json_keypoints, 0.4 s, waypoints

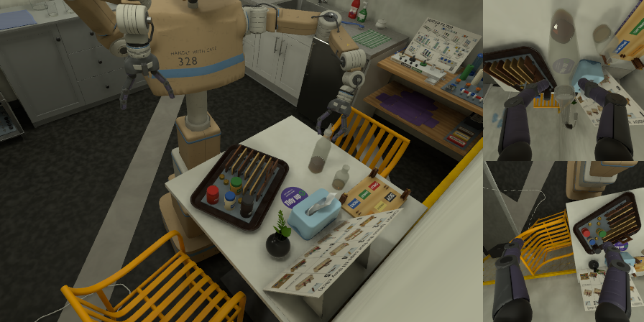R 336 -277 1407, 0 0 -100, 0 100 0, 126, tips 0 -74 146, 0 74 147. L 492 379 1162, 25 -47 -85, 88 47 0, 47, tips 0 32 146, 0 -32 146. Base. Camera 1127 -416 1947, -59 37 -72, 47 88 6
{"right": {"points": [336.6, -276.9, 1526.5, 336.4, -350.3, 1406.7, 336.5, -204.2, 1406.3], "thumb": [0.0, -74.4, 146.1], "index": [0.0, 73.7, 146.7]}, "left": {"points": [462.2, 434.9, 1263.5, 522.1, 394.3, 1162.0, 462.8, 362.9, 1161.8], "thumb": [0.0, 32.1, 146.0], "index": [0.0, -31.5, 146.3]}, "base": [0.0, 0.0, 0.000]}

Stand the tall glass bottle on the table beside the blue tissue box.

{"right": {"points": [336.6, -276.9, 1526.4, 336.5, -350.2, 1406.6, 336.5, -204.1, 1406.3], "index": [0.0, 73.6, 146.8]}, "left": {"points": [462.2, 434.9, 1263.5, 509.1, 387.4, 1162.0, 475.7, 369.7, 1161.9], "thumb": [0.0, 17.6, 146.1], "index": [0.0, -18.1, 146.3]}}
